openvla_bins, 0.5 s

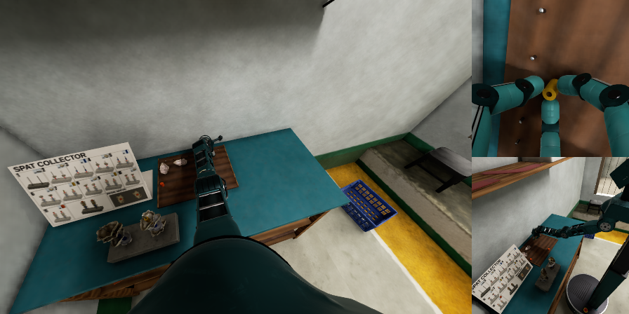R -173 -20 948, -8 38 92, -1 92 -38, 16, tips 0 -16 152, 14 8 153, -14 8 153. Base. Camera 746, 0 -64 -77

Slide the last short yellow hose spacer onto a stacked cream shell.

128 125 125 128 128 128 0 128 137 124 115 121 121 139 121 121 128 128 128
